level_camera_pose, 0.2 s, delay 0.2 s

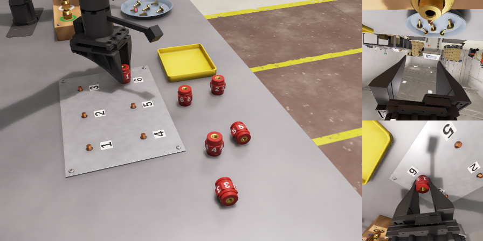R -130 411 673, 0 100 0, -35 0 -94, 27. L -162 328 1043, 89 46 4, -2 -7 100, 75. Camera 435, -1 63 78, 100 2 0
R467603418500600500465500406027 L460582511589546504498493600075

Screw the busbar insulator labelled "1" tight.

R467603418500600500430500429024 L460582511589546504499493600075
